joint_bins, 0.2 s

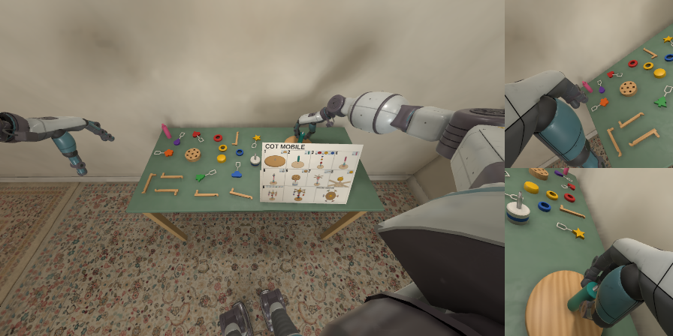R joints 73 64 -80 69 114 -39 -51, 724 -542 97, -1 0 -100, 80 60 -1, 18, tips 21 40 152, 34 81 154, 8 76 154. L joints 59 66 -39 115 67 -68 17, 660 333 361, 0 0 -100, -92 39 0, 119, tips 22 14 152, 30 -130 154, 6 -130 154. Torso joints 528. Base. Head -20 54. Camera 147 -25 774, 55 -20 -81, -34 -94 0

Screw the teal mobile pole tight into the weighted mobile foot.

134 133 115 141 96 148 189 8 128 128 128 128 128 128 128 128 128 128 128 128 128 128 128 128 255 128 128 128 128 128 128 128 128 128 128 128 128 128 128 128
